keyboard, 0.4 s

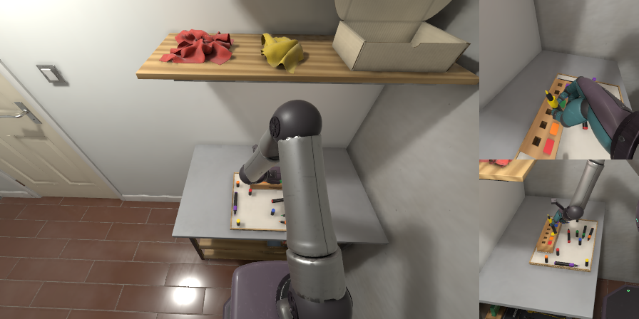R 153 725 551, 2 81 59, 100 0 -2, 4, tips 15 34 124, 15 61 125, 7 44 66, -10 42 59, -22 40 53. Base. Camera 868, 0 76 65, 100 0 0

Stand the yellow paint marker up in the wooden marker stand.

> d9 f5 w22 i11 e1 x4 thumb 0 4 -1 index 1 -4 -1 middle 0 -1 -2 ring 0 1 -2 little -1 0 -1
